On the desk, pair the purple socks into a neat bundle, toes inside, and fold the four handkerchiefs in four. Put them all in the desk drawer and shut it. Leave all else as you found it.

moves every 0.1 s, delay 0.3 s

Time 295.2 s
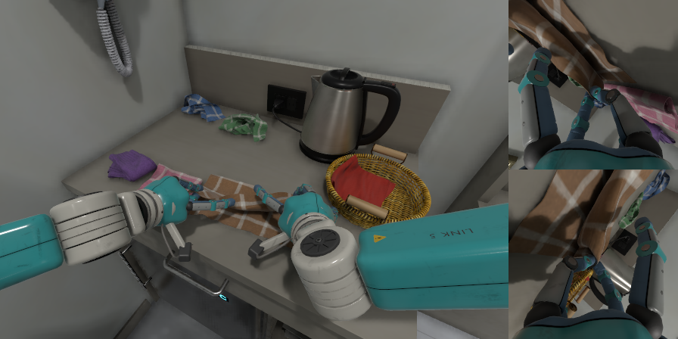C541 R519588327499549587529417547000t500494623i575500622m500508623r425500622e577520264 L471589336534554577482584449000t500503624i576500621m500496627r425500622e398541250 E513541

hold
hold
hold
hold
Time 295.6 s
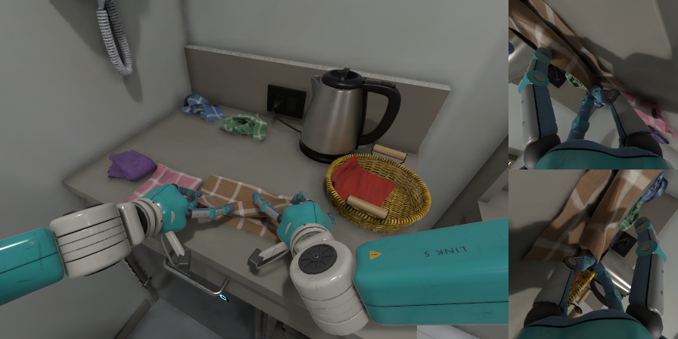C541 R518591326497547588527415546000t500494623i575500622m500508623r425500622e576522263 L471591334534553578482585450000t500503624i576500621m500496627r425500622e399543247 E513541

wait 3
Rt500506496i502500499m500489493r498500499 Lt500484489i502500500m500530481r498500499
Rt500500498i510500495m500496496r490500495 Lt500494494i509500496m500514490r490500495
Rt500493500i512500494m500504499r486500492 Lt500507498i516500490m500496496r486500491
Rt500491501i514500491m500507500r484500490 Lt500511500i515500490m500489497r483500489
R500499500t500491501i510500493m500508501r487500491 Lt500511501i513500490m500487496r487500491
Rt500496501m500505501 Lm500490498
Rr495500496 Lt500502500m500495500r497500497
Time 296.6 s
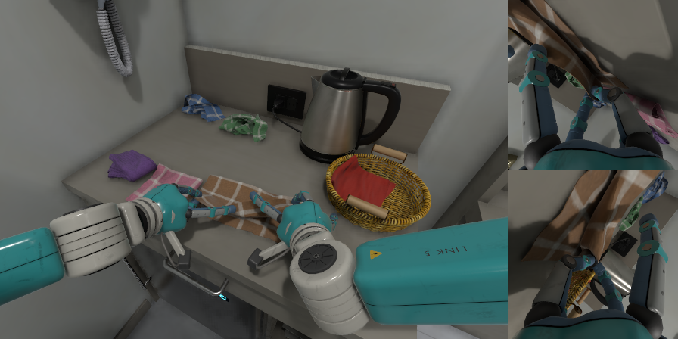C541 R518591326497547588527415546002t500493622i583500618m500508622r417500618e576522263 L471591334534553578482585450000t500505622i583500618m500496626r417500618e399543247 E513541

Ri503500497 Lm500499501r499500499
Ri503500497
Ri503500497 Lr497500497
Lr497500497
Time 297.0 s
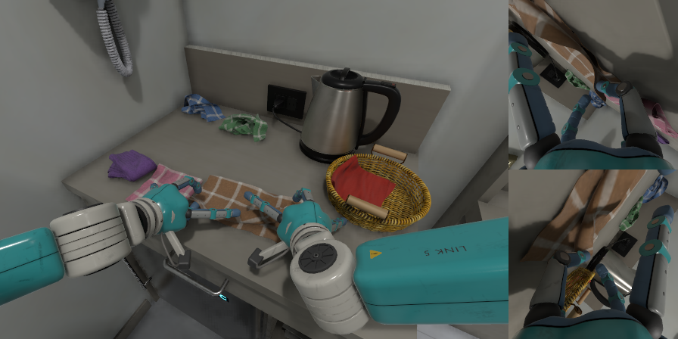C541 R518591326498547588527415546016t500485623i592500612m500514623r404500609e576522263 L471591334534553578482585450017t500516623i596500609m500485622r404500609e399543247 E513541

Ri503500497
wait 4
R498498495 L498498496
R496496490 L495497492
R495495486 L493496488501500499500
R494494483 L493496486
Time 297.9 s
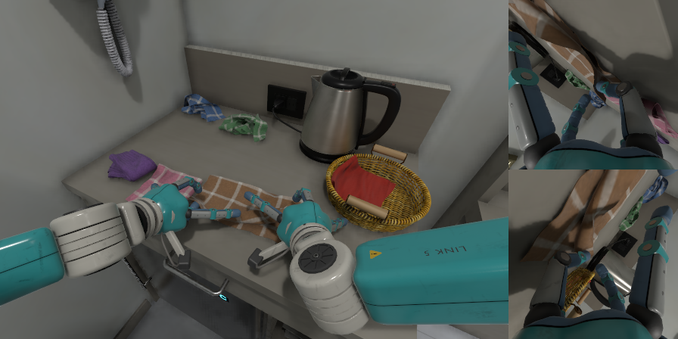C541 R518591326497547588527416546016t500485623i591500613m500514623r404500609e576522263 L471591334534553578482585450017t500515623i596500608m500485623r405500610e399543247 E513541

R494493481e502501499 L494494487500500500500
R495492481e502499500 L495493490
R497491483498500500500 L497492495496499500500
R499490484496501500500 L499491499493497500500
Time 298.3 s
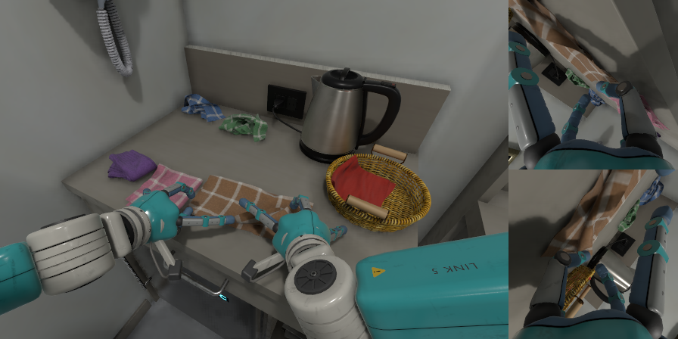C541 R516589319497547588527416546016t500485623i591500613m500514623r404500608e577523262 L468590329534552578483585450017t500515623i596500608m500485623r405500610e397542242 E513541

R501489485495503501500 L500490501492496500500
R502488485494503501500 L500489501491497500500e494494518
R504486485494502501500 L499488500491497501500
R505485485494502501500 L499487500491497501500
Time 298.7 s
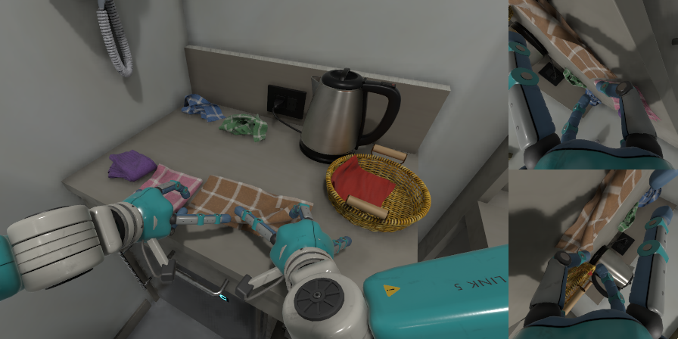C541 R515586312498551586528417549016t500485623i591500613m500514623r404500608e579522262 L467587327532558575485581444017t500515623i596500608m500485623r405500610e394541243 E513541

R507485484494503501500 L499486501491497500500
R508484484494503501500e511493502 L499485501491497500500
R510483485494503501500 L499484501491496500500
R512482486494503501500 L498483501491496500500
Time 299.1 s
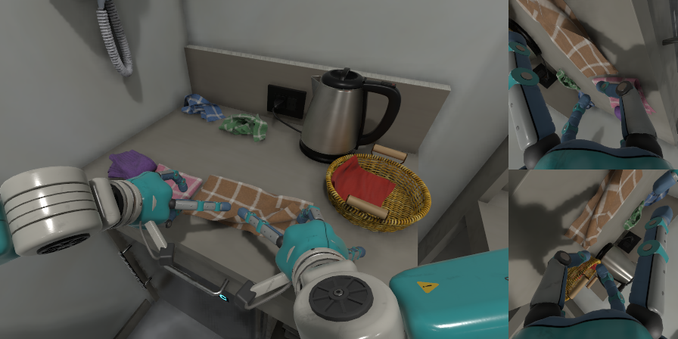C541 R517580305501559581531423556016t500485623i591500613m500514623r404500608e584521262 L466582327528568568487573433017t500515623i596500608m500485623r405500610e391538250 E513541

R513483488494502501500 L499483501492497500500
R512484489495502501500 L499484500492498500500
R510486492496502501500 L499487501494498500500
R508490494497501500500e508494502 L499490501496498501500
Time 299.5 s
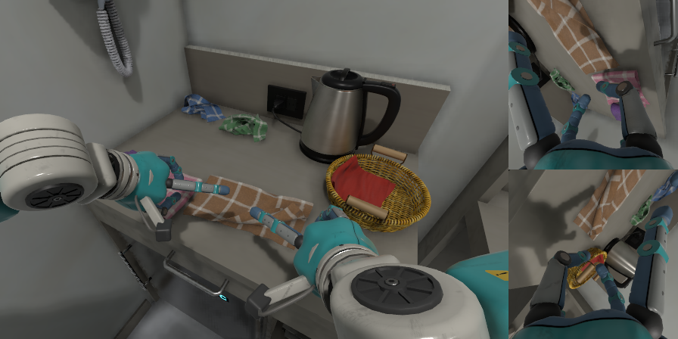C541 R522573298503566575535429561016t500485623i591500613m500514623r404500608e590518262 L466576327525577559491563423017t500515623i596500608m500485623r405500610e391536256 E513541

R505494497 L500494500
L500497499499500500500
hold
hold
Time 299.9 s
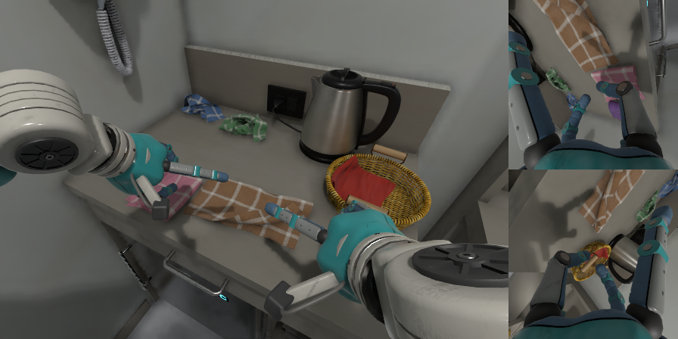C541 R526569295504570571537433564016t500485623i591500613m500514623r404500608e595515262 L465571328523581554493556418017t500515623i596500608m500485623r405500610e392535261 E513541

hold
hold
L500499500
L500500501
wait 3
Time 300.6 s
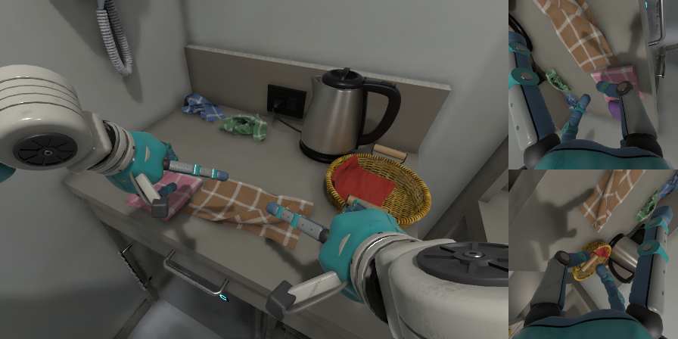C541 R526568295504570571537433564016t500485623i591500613m500514623r404500608e595515262 L465571328523582553493556417017t500515623i596500608m500485623r405500610e392535261 E513541

R504497498 L503498500499497499500t500508500m500492500
R509495496499500499500 L506498501497494497500t500510500m500490500
R514494495498499498500 L510499502496492496500t500508500
R517493494498498497500 L513499503494490495500
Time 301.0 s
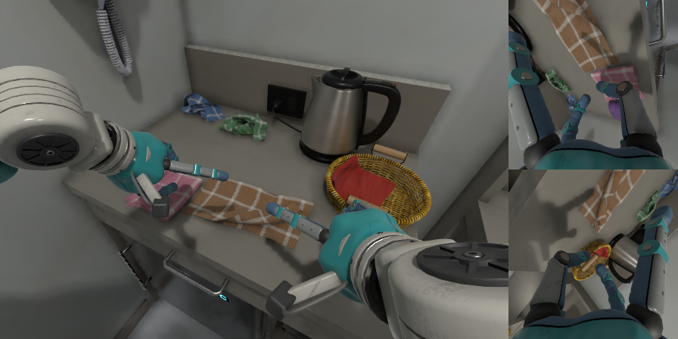C541 R526568295504570571537433565016t500485623i591500613m500514623r404500608e595515262 L465571328523582553493555417017t500515623i596500608m500485623r405500610e392535261 E513541

R520492493498498497500e517488498 L515499503493487495500
R522492493498498497500e518486498 L516499503493486495500
R523492492498498496500e519486496 L516500504493486494500
R522492492498498496500e519487495 L516501504492486494500
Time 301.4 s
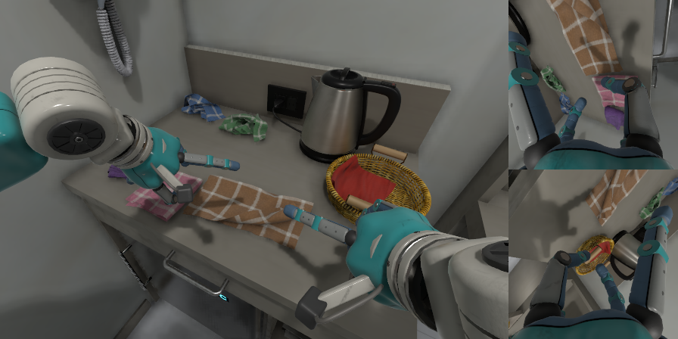C541 R533566293505572569533434567016t500485623i591500613m500514623r404500608e601512261 L470571329521584549509549413035t500524623i596500608m500476623r405500610e398537262 E513541

R522492493498498497500e519487494 L517500504493486494500
R523493493498499497500e519487493 L517500504493486494500
R523493492498498496500e518485493 L516501504493486494500
R522493492498498496500e518484493 L516501504493486494500
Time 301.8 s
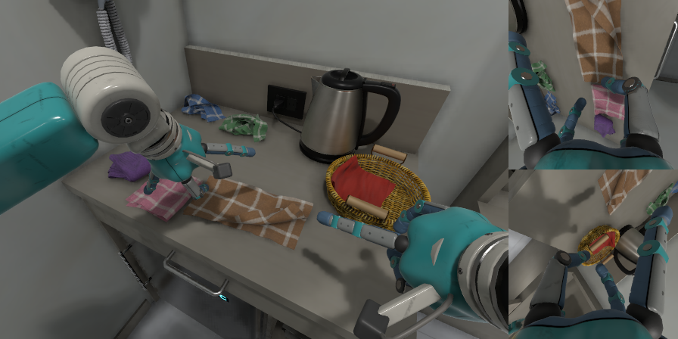C541 R543563290506574567528434570016t500485623i591500613m500514623r404500608e609506260 L478572331519588544532537413036t500524623i596500608m500475623r405500610e410541264 E513541

R522494492498498497500 L516502503492487494500
R523494493497498497500 L516502504492487493500
R523494493497497496500 L516502504493486494500e521499504
R522494492498497496500 L516502504493486494500e520498504
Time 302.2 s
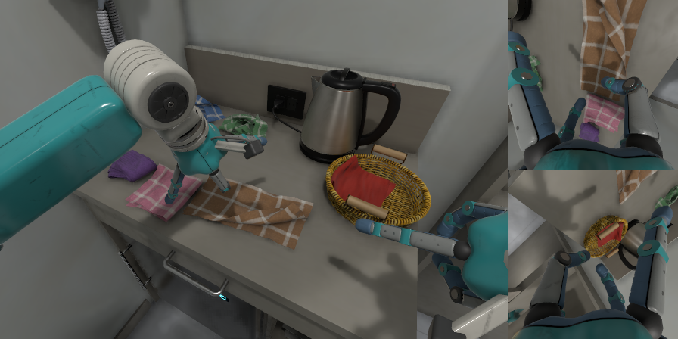C541 R552561287508576565523435573016t500485623i591500613m500514623r404500608e618500257 L484573332518591538550525417036t500524623i596500608m500475623r405500610e421542265 E513541

R523494492498497496500 L516502504493486494500
R523494493497496496500 L516503503493486494500
R523495493497496496500e516479486 L517503504494486495500
R523495493498496496500e514479486 L516505505494485497500
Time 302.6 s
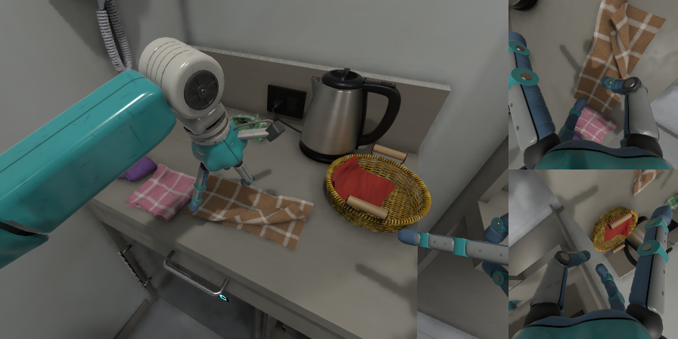C541 R564559283510578562516437576016t500485623i591500613m500514623r404500608e626492251 L492575334520593531571508430036t500524623i596500608m500475623r405500610e431542267 E513541

R523495493498496496500 L516507505494484498500
R523495493497496496500 L516509504495484498500
R523495493497496496500 L517511504495484498500
R523496493498497496500e509476487 L516513503495485498500
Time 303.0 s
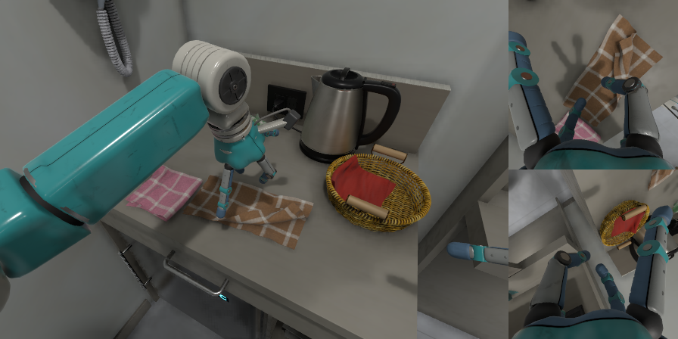C541 R574557280511579560507439579016t500485623i591500613m500514623r404500608e633483245 L500577336519595525585497447036t500524623i596500608m500475623r405500610e441540268 E513541

R521497493498497496500e505474492 L515513503495486498500e514490509
R519497495498497497500e504478491 L514512503496487498500e509490512
R515497495498497498500 L510510503497489499500e508492509
R511497496499498498500 L508506502498492499500
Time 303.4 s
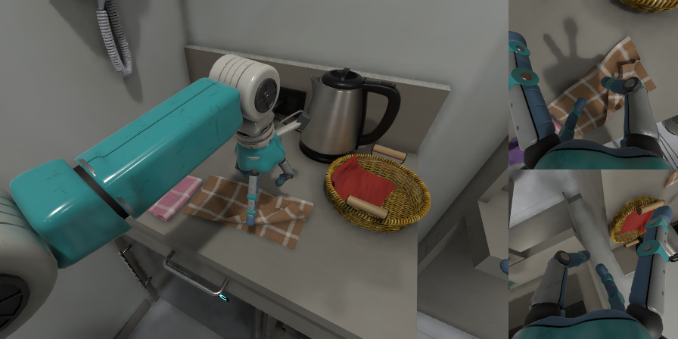C541 R585555277512581557499442582016t500485623i591500613m500514623r404500608e638474237 L507583338517596522595491470036t500524623i596500608m500475623r405500610e451537270 E513541

R506498497 L504502501499496499500
L501500500
hold
hold
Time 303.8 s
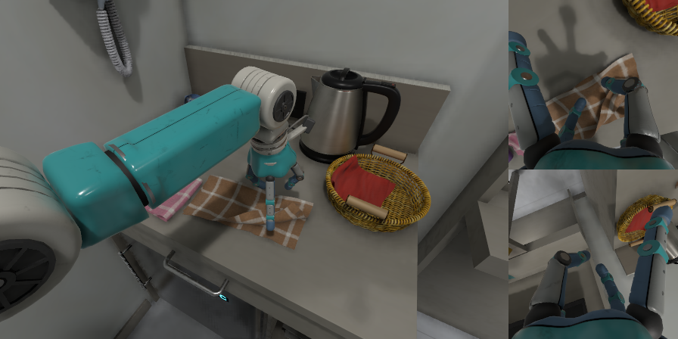C541 R591555276513582556494444583016t500485623i591500613m500514623r404500608e640467233 L512587339515597520598488484036t500524623i596500608m500475623r405500610e455533274 E513541

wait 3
L499498499
hold
hold
L500499499
hold
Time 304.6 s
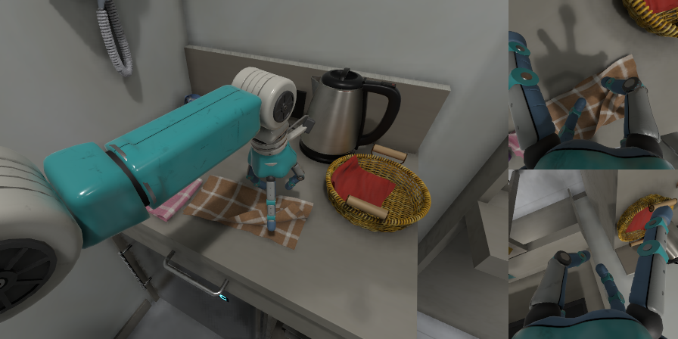C541 R591555276513582556494444583016t500485623i591500613m500514623r404500608e640467232 L511588339515597520598488485036t500524623i596500608m500475623r405500610e456533274 E513541

L500501499
L500504499
L500507499e497499504
L500510498499500500500e495498506
L500510498e497499504
L500508497
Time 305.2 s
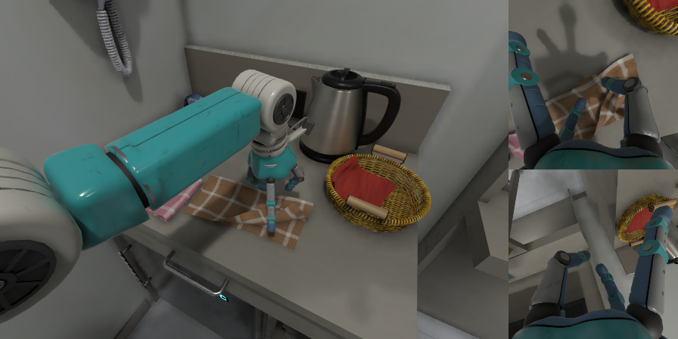C541 R591555276513582556494444583016t500485623i591500613m500514623r404500608e640467232 L511589339515597520598488485036t500524623i596500608m500475623r405500610e456533274 E513541

L500506495
L500503493
L501501490
L501500486
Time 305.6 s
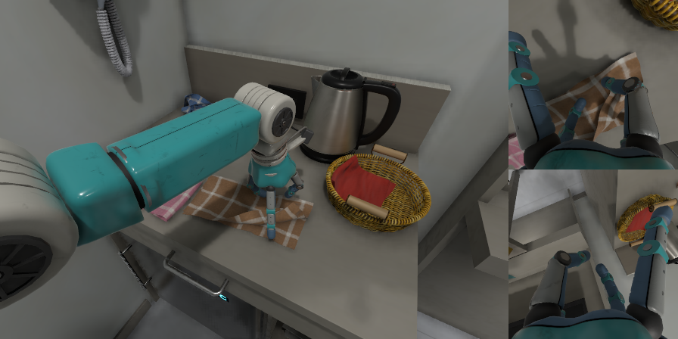C541 R591555276513582556494444583016t500485623i591500613m500514623r404500608e640467232 L512593338515597519598488485036t500524623i596500608m500475623r405500610e454533275 E513541

L500499484
L500499484e493506492
L501499484e493506493
L500499484
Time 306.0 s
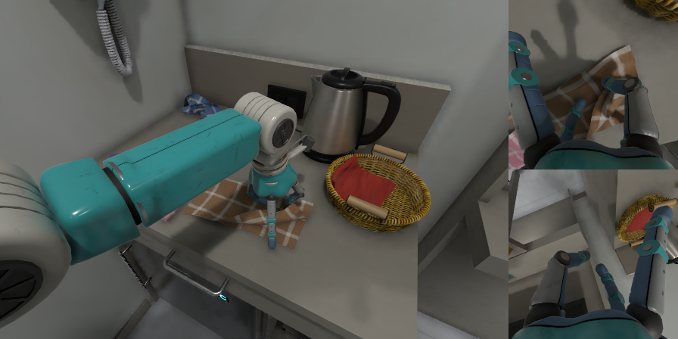C541 R591555276513582556494444583016t500485623i591500613m500514623r404500608e640466232 L512595334515597519598488485036t500524623i596500608m500475623r405500610e454535272 E513541

L499498484
L500498483
L500498484
L500497486
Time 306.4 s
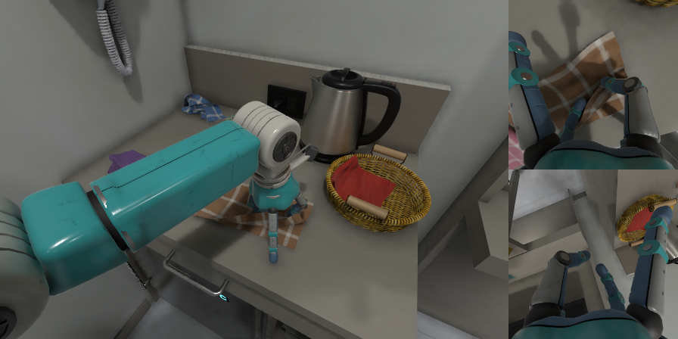C541 R591555276513582556494444583016t500485623i591500613m500514623r404500608e640467232 L512595327515597519598488485036t500524623i596500608m500475623r405500610e451538267 E513541

L500497490500501500500
L501497494500502500500
L501495497500503501500
L501492498501504501500
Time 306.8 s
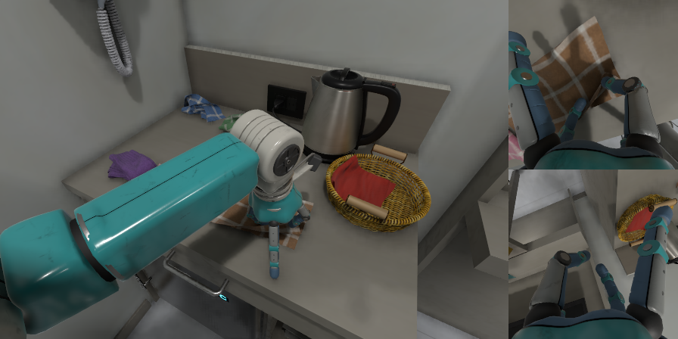C541 R591555276513582556494444583016t500485623i591500613m500514623r404500608e640467232 L512594320515597519598488485036t500524623i596500608m500475623r405500610e449541262 E513541

L501489499501506501500
L501487500501506501500
L502484501501506501500
L501484500501505501500
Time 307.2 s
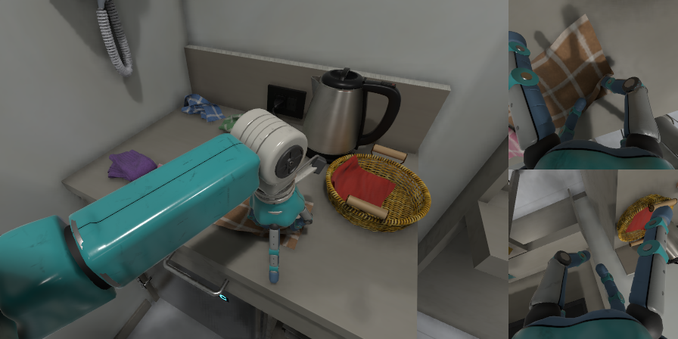C541 R591555276513582556494444583016t500485623i591500613m500514623r404500608e640467232 L512593319515597519598489481036t500524623i596500608m500475623r405500610e449542261 E513541

L501486500501504501500
L500488501500503501500
L500491501500502501500
hold
